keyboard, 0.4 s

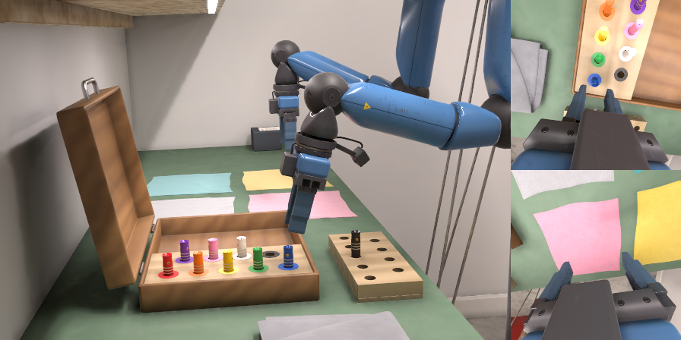R 73 288 1592, 0 100 0, -8 0 100, 94. L 56 325 1022, -26 97 -2, -7 0 100, 36. Base. Camera 449, -1 22 98, 100 4 0

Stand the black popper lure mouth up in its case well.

L> d58 r9 w37
